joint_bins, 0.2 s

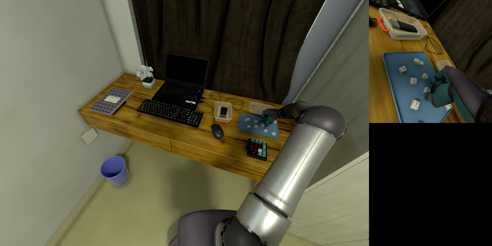R joints 40 60 5 60 38 46 -81, 644 -319 19, 0 0 -100, 94 33 0, 3, tips 15 33 124, 16 59 125, 6 44 72, -10 40 64, -21 39 58. Torso joints 559. Base. Camera 22 153 694, 68 1 -74, 1 -100 0

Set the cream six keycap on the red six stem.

128 124 127 130 127 129 131 0 128 129 128 128 128 128 128 128 126 128 128 127 128 128 127 128 128 128 128
